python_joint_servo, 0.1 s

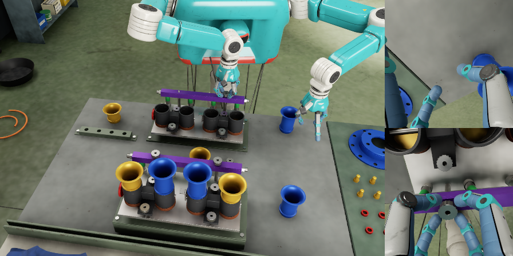R joints 102 32 -90 117 -83 72 74, 317 -32 140, 0 -1 -100, -87 -49 0, 28, tips 0 -21 120, 19 0 121, 0 20 122, -24 0 122. L joints 82 62 -84 106 -88 77 -30, 450 251 110, -1 0 -100, 0 -100 0, 34, tips 0 24 123, 96 0 109, 0 -23 123, -96 0 109. Torso joints 434. Base. Camera 1316 -193 916, -72 3 -69, 3 100 0
right.servo_j([1.783, 0.554, -1.565, 2.038, -1.452, 1.250, 1.286])
right.gripper.move(0.028)
right.move_thumb(0.000, -0.021, 0.120)
right.move_index(0.019, 0.000, 0.121)
right.move_middle(0.000, 0.020, 0.122)
right.move_ring(-0.024, 0.000, 0.122)
left.servo_j([1.429, 1.088, -1.459, 1.847, -1.528, 1.341, -0.530])
left.gripper.move(0.034)
left.move_thumb(0.000, 0.024, 0.123)
left.move_index(0.096, 0.000, 0.109)
left.move_middle(0.000, -0.023, 0.123)
left.move_ring(-0.096, 0.000, 0.109)
torso.move(0.434)
base.move(0.000, 0.000, 0.000)

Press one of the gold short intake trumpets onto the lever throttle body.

right.servo_j([1.803, 0.570, -1.541, 2.036, -1.416, 1.271, 1.271])
right.gripper.move(0.066)
right.move_thumb(0.000, -0.042, 0.123)
right.move_index(0.043, 0.000, 0.123)
right.move_middle(0.000, 0.043, 0.123)
right.move_ring(-0.044, 0.000, 0.123)
left.move_ring(-0.095, 0.000, 0.109)
